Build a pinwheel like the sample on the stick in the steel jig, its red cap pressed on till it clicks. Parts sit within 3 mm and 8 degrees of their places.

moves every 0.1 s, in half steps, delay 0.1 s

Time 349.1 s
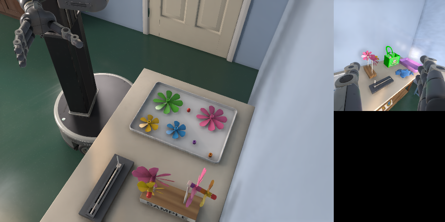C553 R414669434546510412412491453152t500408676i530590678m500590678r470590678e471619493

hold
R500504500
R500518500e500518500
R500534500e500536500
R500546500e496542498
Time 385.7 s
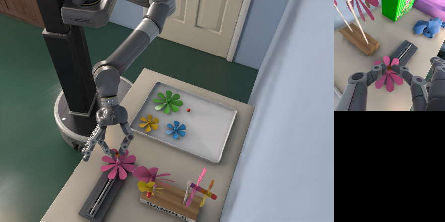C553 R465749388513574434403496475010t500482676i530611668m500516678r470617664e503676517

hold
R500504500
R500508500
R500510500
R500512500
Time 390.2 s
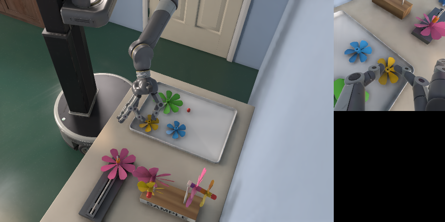C553 R492770443513577437404495474023t500475676i530622659m500522678r470622659e514685574

R502502501
R504506502500498500500
R504510502
R502512501500498500500
R500512500
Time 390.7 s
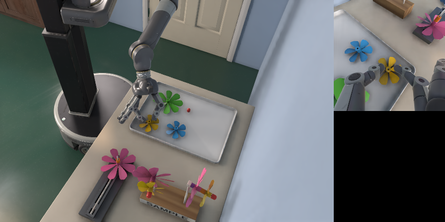C553 R493771443514577437404495473023t500475676i530622659m500522678r470622659e514686574

R500510500
R500510500
R500510500
R500510500
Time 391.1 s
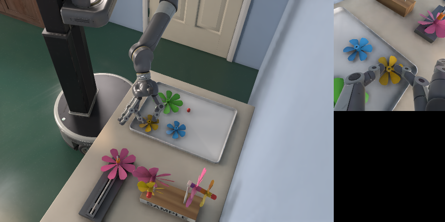C553 R493774443514577437404495472023t500475676i530622659m500522678r470622659e514689574

R500510500t500501500i500503497m500499500r500503497
Rt500506500m500495500
hold
Ri500503497m500494500r500503497
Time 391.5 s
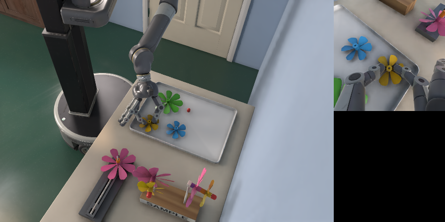C553 R493776443514577437404495472021t500476676i530622660m500521678r470622660e514690574

R499502502t500506500m500494500
Rt500506500m500494500
Rt500502499m500497499
Rt500502498i500501499m500495497r500501499
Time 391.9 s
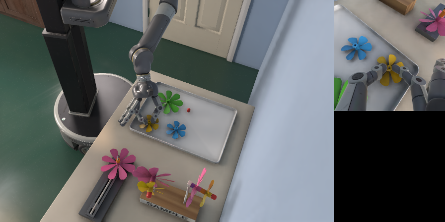C553 R493776443514576437404495472011t500482677i530621660m500517679r470621661e514690574

Rt500502498i500499501r500499501
Ri500498502r500498501
R500496500i500498501r500498501
R500488500
